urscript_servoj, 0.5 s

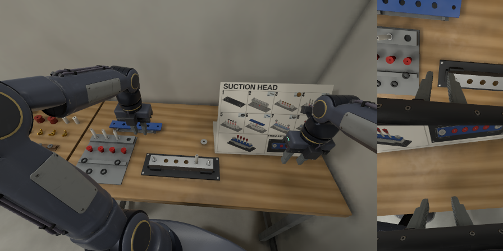R joints -20 19 -10 99 -18 67 1, 438 -183 141, 0 0 -100, 29 -96 0, 40. L joints 12 4 -1 106 -21 67 11, 371 346 139, 0 -1 -100, 28 -96 1, 25. Torso joints 445. Base. Camera 46 29 632, 63 24 -74, 36 -93 0
servoj([-0.3553, 0.3290, -0.1721, 1.7246, -0.3122, 1.1725, 0.0242]) # right
rq_move(163) # right
servoj([0.2130, 0.0686, -0.0115, 1.8495, -0.3644, 1.1634, 0.1969]) # left
rq_move(197) # left
set_torso([0.445])
set_base([0.000, 0.000, 0.0000])

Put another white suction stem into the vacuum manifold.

servoj([0.4346, 0.1830, -0.1636, 1.6307, -0.2828, 1.1413, -0.2115]) # left
